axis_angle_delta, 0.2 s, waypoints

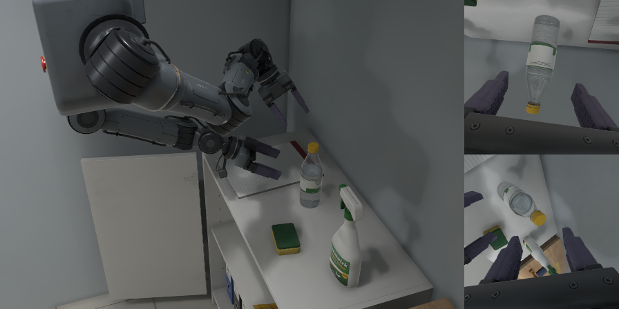R 531 107 649, 43 -43 -79, 85 -9 52, 61. L 472 98 500, 85 -30 -42, 33 94 0, 94. Base. Camera -56 -1197 1547, 24 77 -59, 95 -31 -3

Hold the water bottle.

right position: 0.1 0.0 -0.1; rotation: 0.51 0.86 -0.05 0.3
left position: 0.3 -0.1 -0.4; gripper: 9.0
base: 0.0 0.0 0.0
